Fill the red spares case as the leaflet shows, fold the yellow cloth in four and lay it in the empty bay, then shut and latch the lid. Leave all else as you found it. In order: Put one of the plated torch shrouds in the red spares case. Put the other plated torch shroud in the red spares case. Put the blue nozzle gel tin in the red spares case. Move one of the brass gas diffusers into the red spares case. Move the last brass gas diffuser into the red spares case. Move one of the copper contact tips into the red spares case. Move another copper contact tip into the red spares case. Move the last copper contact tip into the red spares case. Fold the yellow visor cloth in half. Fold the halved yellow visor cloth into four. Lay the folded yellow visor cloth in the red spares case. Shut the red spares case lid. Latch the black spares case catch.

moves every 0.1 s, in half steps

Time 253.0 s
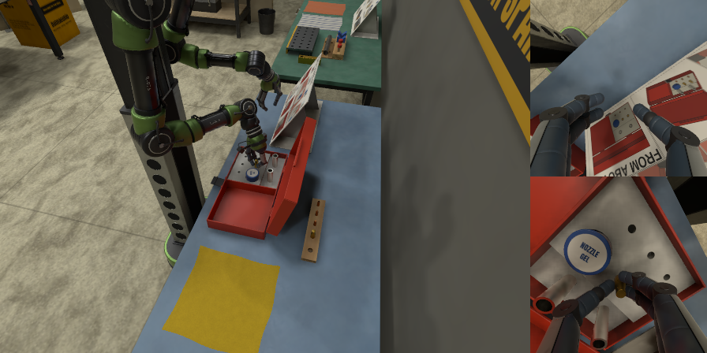C547 R490722474497600504434495575006t500487645i512508647m488512647e414650432 L505707555500600500584500554039t500529645i512472647m488472647e405639556

R498514500t500501500i500499500m500499500
R498508500t500499500i500501500m500501500
Rt500498500i500502500m500502500
Rt500496500i500504500m500503500
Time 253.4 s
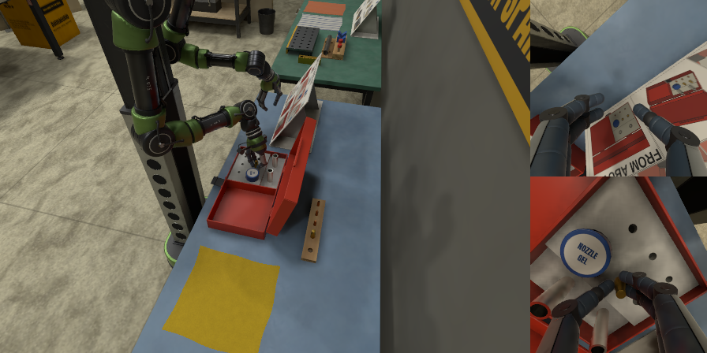C547 R490723474497600504434495575009t500485645i512509647m488513647e415650432 L505707555500600500584500554039t500529645i512472647m488472647e405639556

Rt500495500i500505500m500504500
Rt500495500i500508500m500505500
Rt500498500
hold
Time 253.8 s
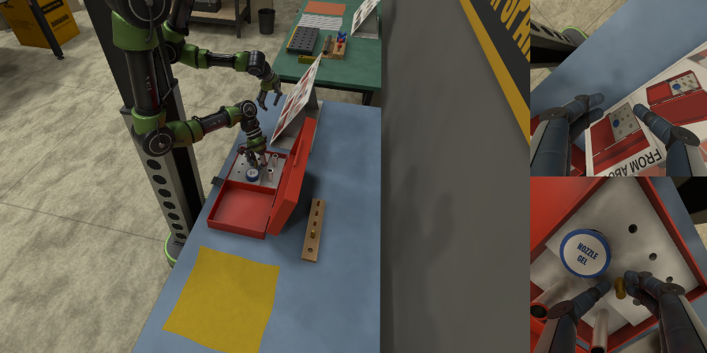C547 R490723474497600504434495575019t500481645i512517647m488518647e415650432 L505707555500600500584500554039t500529645i512472647m488472647e405639556

Rm500501499
R500496500t500498500i500503500m500502499
R500482500
R500464500
R498454498500502500500
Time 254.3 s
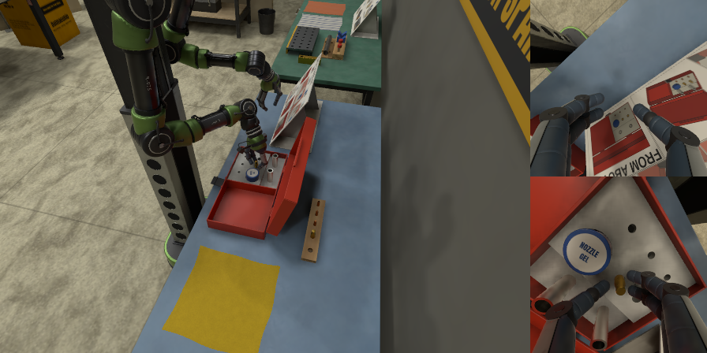C547 R490721474497600504434495575023t500479645i512520647m488520646e414650432 L505707555500600500584500554039t500529645i512472647m488472647e405639556

R500450492500508500500
R501448467498518500500
R502446439498528500500
R501452408498538500500
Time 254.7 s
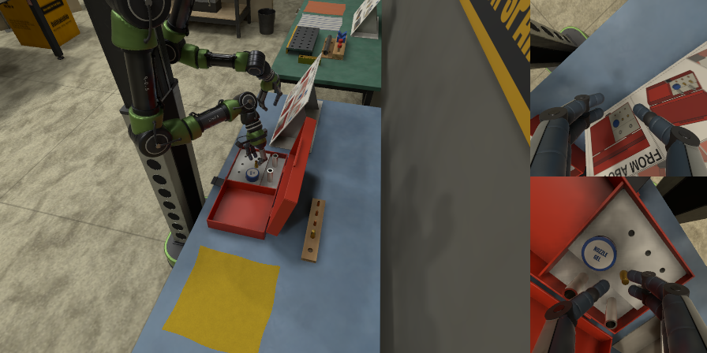C547 R490712470498600504441496580024t500479645i512520647m488520646e412649431 L505707555500600500584500554039t500529645i512472647m488472647e405639556

R499460385498544500500
R496472372498548500500
R493478368498550500500
R491486367498550502500
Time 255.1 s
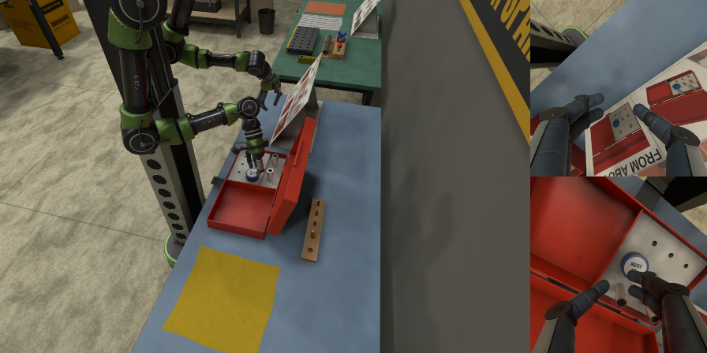C547 R490706450499600504464496593024t500479645i512520647m488520646e404648434 L505707555500600500584500554039t500529645i512472647m488472647e405639556

R489488367498550502500
R489490367498550502500
R489492367496550501500
R487494367496550501500
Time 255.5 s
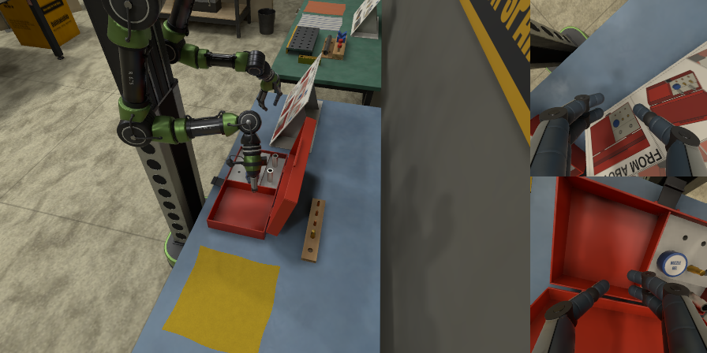C547 R488704428499600505492495600024t500479645i512520647m488520646e402648443 L505707555500600500584500554039t500529645i512472647m488472647e405639556

R487494365496550501500
R486494362496550499500
R486492358496548499500
R487494356496548499500
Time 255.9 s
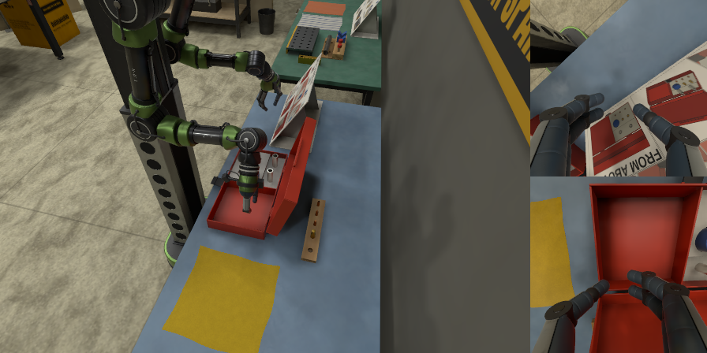C547 R486703405500600504521496598024t500479645i512520647m488520646e409649449 L505707555500600500584500554039t500529645i512472647m488472647e405639556

R493494356496548499500
R507494356496550497500
R526498363498550498500
R557504375500548500500
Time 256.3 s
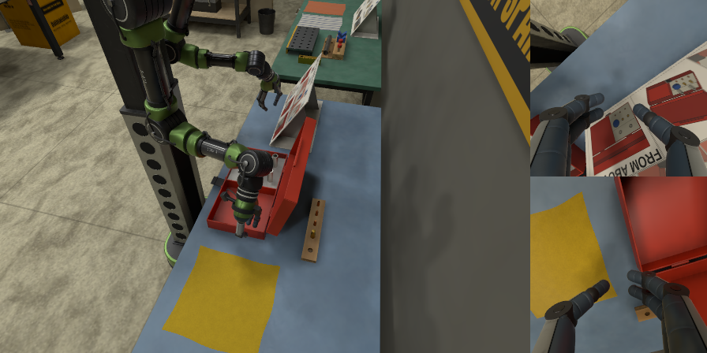C547 R487702381503600503548496588024t500479645i512520647m488520646e424651445 L505707555500600500584500554039t500529645i512472647m488472647e405639556

R584510391500546500500
R607516410502544502500
R621520427504544503500
R630520445503544505500
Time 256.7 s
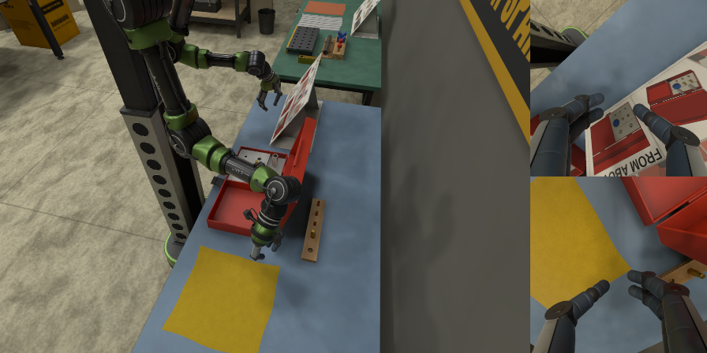C547 R503705364502600504569495572024t500479645i512520647m488520646e446648428 L505707555500600500584500554039t500529645i512472647m488472647e405639556

R634520462503544505500
R634520485504544503500
R629518506502546502500
R612516542500546500500
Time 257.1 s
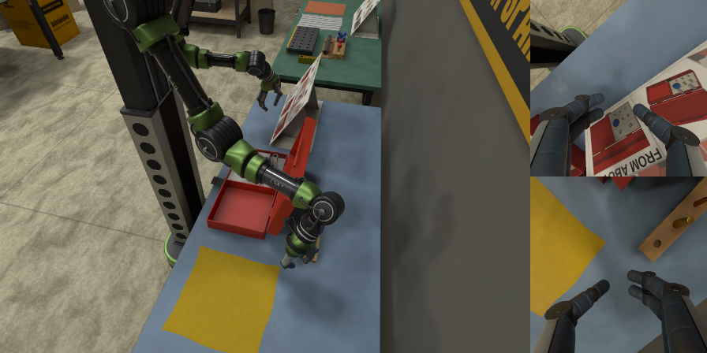C547 R526709360501600506586496551024t500479645i512520647m488520646e470636414 L505707555500600500584500554039t500529645i512472647m488472647e405639556

R591514572498546500500
R562518605496544497500
R540522625496542497500
R518526632496540497500
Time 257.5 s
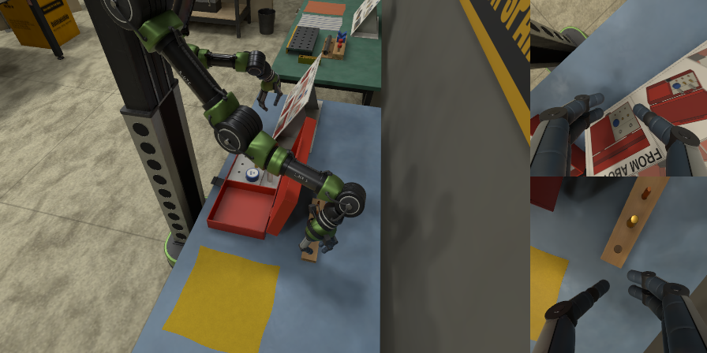C547 R539713374503600503596496527024t500479645i512520647m488520646e481630415 L505707555500600500584500554039t500529645i512472647m488472647e405639556

R504526628496536497500
R497522602498528498500
R495518573498520500500
R496510540
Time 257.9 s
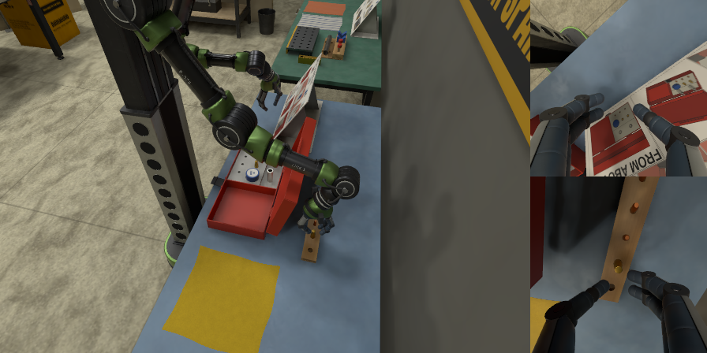C547 R540717393504600500599496510024t500479645i512520647m488520646e478634424 L505707555500600500584500554039t500529645i512472647m488472647e405639556

hold
hold
hold
hold
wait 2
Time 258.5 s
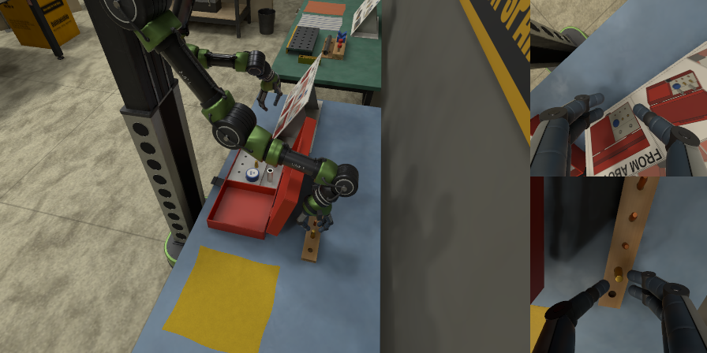C547 R540717395504600500600496508024t500479645i512520647m488520646e477635424 L505707555500600500584500554039t500529645i512472647m488472647e405639556

R498498502
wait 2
R498508502
R498520502500502498500
R498534502
R498542502
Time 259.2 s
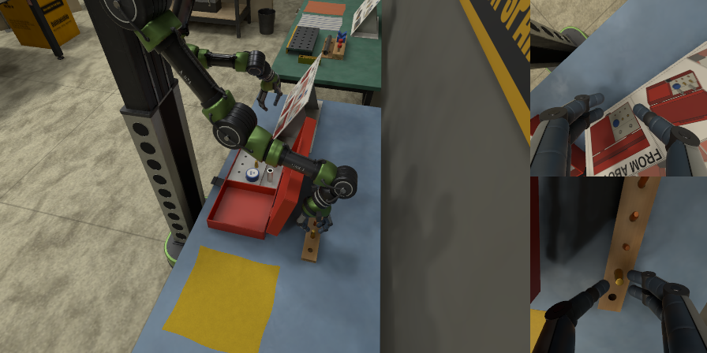C547 R539720395505600500600495507024t500479645i512520647m488520646e478634424 L505707555500600500584500554039t500529645i512472647m488472647e405639556

R498538502
R498530502
hold
R498508502
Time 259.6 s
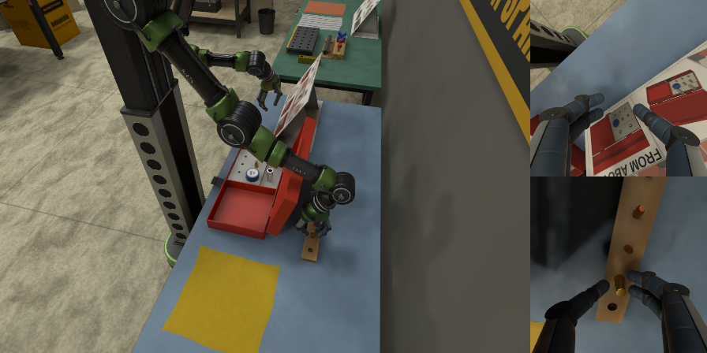C547 R539726395505600500600495507024t500479645i512520647m488520646e481632423 L505707555500600500584500554039t500529645i512472647m488472647e405639556

hold
Rt500504500i500495500m500497500
Rt500505500m500496500
Ri500495500
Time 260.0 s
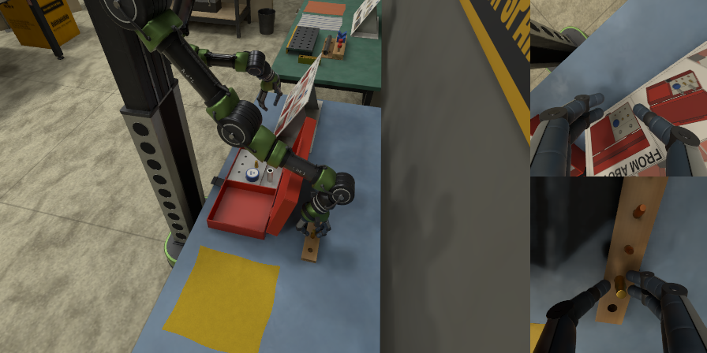C547 R539727395505600500600495507019t500482645i512517647m488518646e481632423 L505707555500600500584500554039t500529645i512472647m488472647e405639556

Rt500505500i500495500m500496500
Rt500505500i500495500m500496500
Rt500505500i500495500m500496500
Rt500505500i500494500m500496500
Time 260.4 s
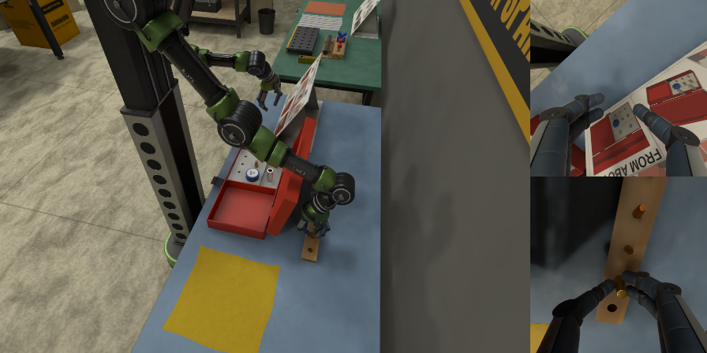C547 R539727395505600500600495507009t500487646i512512647m488515646e481632423 L505707555500600500584500554039t500529645i512472647m488472647e405639556

Rt500499500i500494500m500501500
Rt500499500i500494500
Rt500503499i500499499m500498499
Rt500507498i500497498m500495499
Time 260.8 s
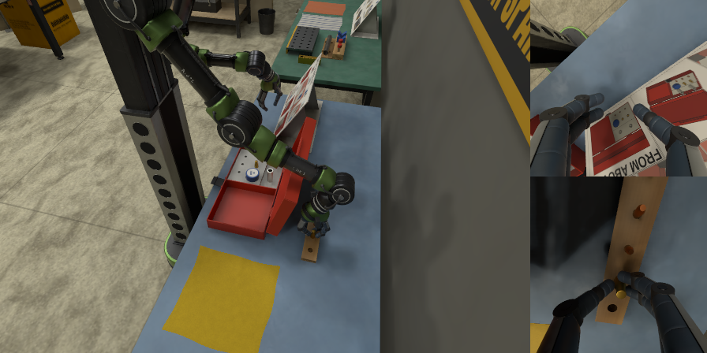C547 R539727395505600500600495507008t500486646i512507647m488515646e481632423 L505707555500600500584500554039t500529645i512472647m488472647e405639556

Rt500506498i500499498m500496499
R498494500t500505498i500497498m500495499
R498482502i500498499
R498468502500498500500m500494498
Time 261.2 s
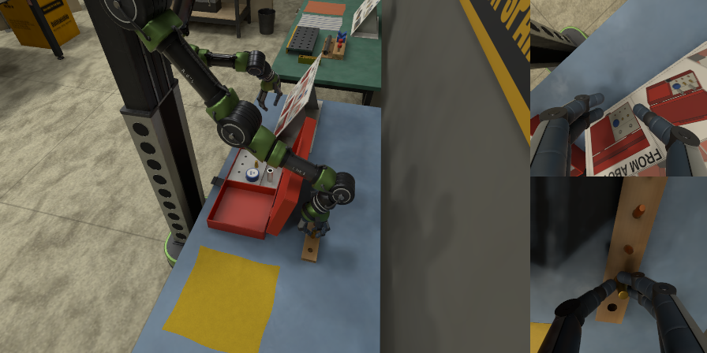C547 R539726395505600500600495507005t500489645i512507646m488515647e481632423 L505707555500600500584500554039t500529645i512472647m488472647e405639556

R498466500500490502500
R500472500500482502500
R506474499499470504500
R516470501499460504500m500493498
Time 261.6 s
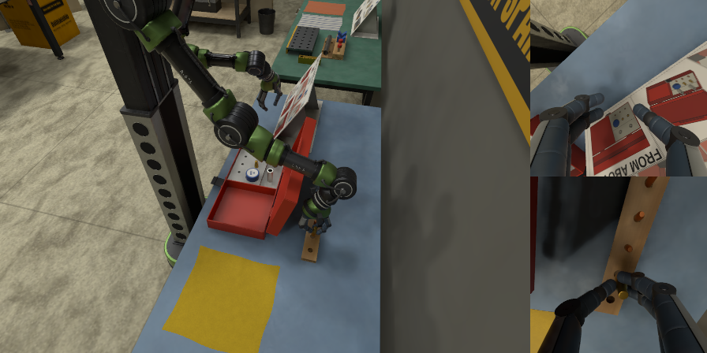C547 R540721395504600501599496516005t500489645i512506646m488515647e479634425 L505707555500600500584500554039t500529645i512472647m488472647e405639556

R526462501499454504500t500505498
R535452501498452502500
R540444502498452502500
R542438507498452500500m500493497
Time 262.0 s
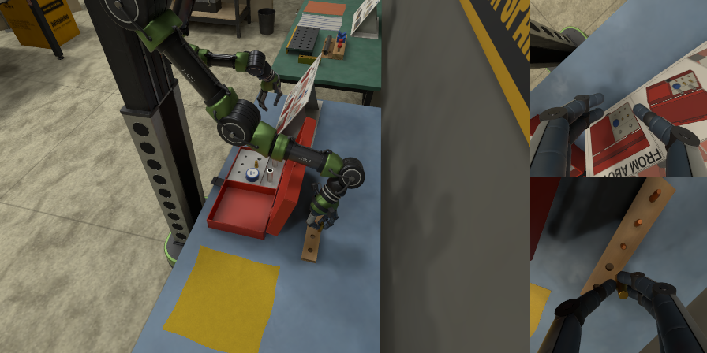C547 R545714395502600501591498542004t500489645i512506646m488515647e481633426 L505707555500600500584500554039t500529645i512472647m488472647e405639556

R539434510498452500500
R536430514498450500500t500506498
R529430518500450500500
R524430521500452500500
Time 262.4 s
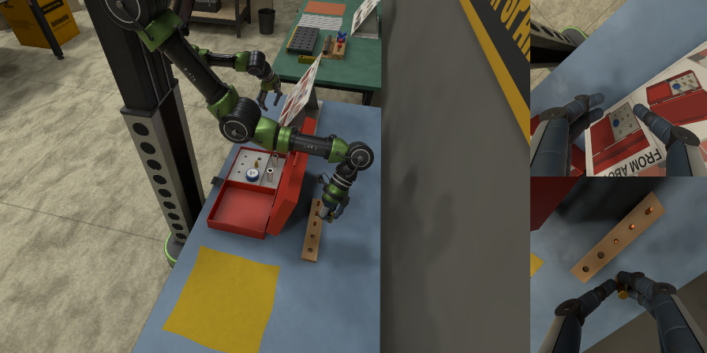C547 R552703397502600501575498566004t500489645i512506646m488514647e481633429 L505707555500600500584500554039t500529645i512472647m488472647e405639556

R515430528502452498500m500492497
R508430530502452498500
R499430535502450498500i500499500
R494430538500452498500
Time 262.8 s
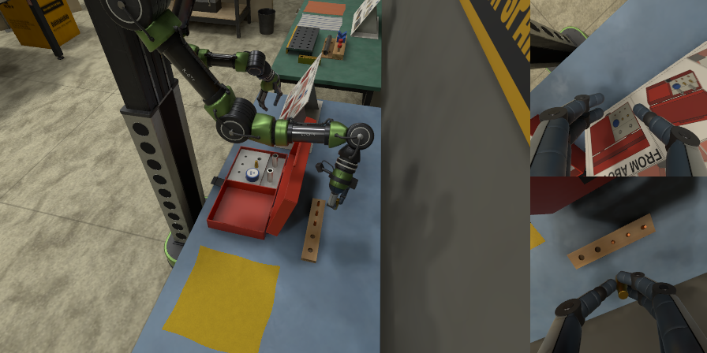C547 R554691402502600502553497585004t500489645i512507646m488514647e478636433 L505707555500600500584500554039t500529645i512472647m488472647e405639556

R488428540501452496500
R480428545501452496500
R474426548501452496500
R467424552499452496500
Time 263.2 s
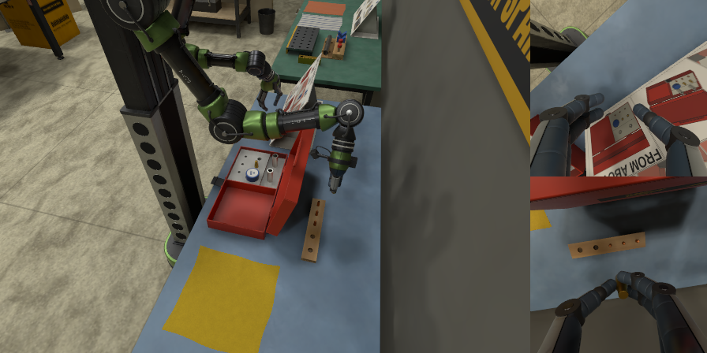C547 R552679409503600504527496596004t500489645i512507646m488514647e471640436 L505707555500600500584500554039t500529645i512472647m488472647e405639556

R462424555497452493500
R455424558497452493500
R451426559495452493500
R446428562495452493500
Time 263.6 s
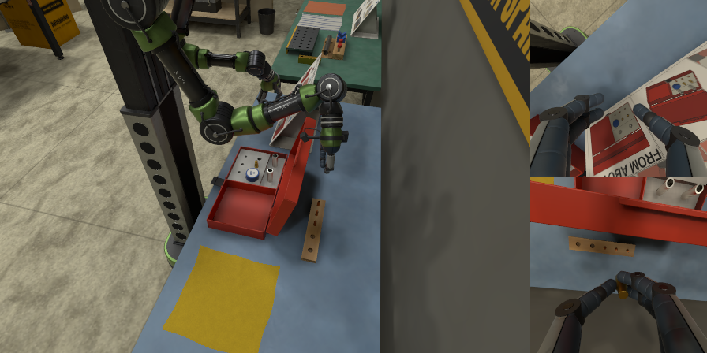C547 R545666419506600503499497600004t500489645i512507646m488514647e463644440 L505707555500600500584500554039t500529645i512472647m488472647e405639556

R441432565493452494500
R437436569493452494500
R434444572495452497500
R432454574494452499500
